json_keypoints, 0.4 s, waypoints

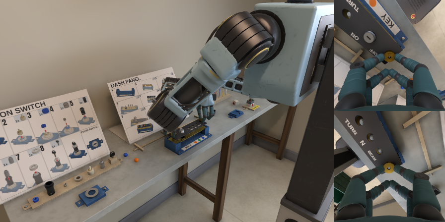R 425 -164 904, -3 -5 -100, 86 -51 -1, 16, tips 18 -17 130, 19 16 130, -19 6 127, -19 -5 127. L 453 62 904, 4 4 -100, -70 71 0, 18, tips 19 17 131, 19 -17 131, -19 -7 128, -19 5 128. Base. Camera -182 717 1454, 63 -64 -44, -71 -71 1
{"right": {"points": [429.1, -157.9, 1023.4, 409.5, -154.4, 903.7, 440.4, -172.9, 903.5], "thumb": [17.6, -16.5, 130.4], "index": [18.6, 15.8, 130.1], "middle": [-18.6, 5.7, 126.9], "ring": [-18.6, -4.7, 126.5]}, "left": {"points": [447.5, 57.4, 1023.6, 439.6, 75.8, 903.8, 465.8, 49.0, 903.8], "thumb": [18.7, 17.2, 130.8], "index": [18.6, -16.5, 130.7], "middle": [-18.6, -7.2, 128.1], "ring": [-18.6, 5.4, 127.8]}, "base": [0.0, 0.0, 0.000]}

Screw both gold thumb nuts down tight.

{"right": {"points": [427.9, -157.6, 1023.9, 414.8, -155.9, 904.2, 431.0, -169.5, 904.0], "thumb": [19.3, 3.4, 121.3], "index": [16.6, -15.2, 113.1], "middle": [-18.6, -13.0, 115.9], "ring": [-18.6, 12.8, 115.7]}, "left": {"points": [447.3, 57.2, 1023.6, 444.9, 70.0, 903.8, 460.0, 54.6, 903.8], "thumb": [18.7, 11.2, 128.8], "index": [21.6, -1.4, 124.9], "middle": [-18.6, -2.8, 126.0], "ring": [-18.6, 1.2, 125.7]}, "base": [0.6, -0.2, 0.001]}
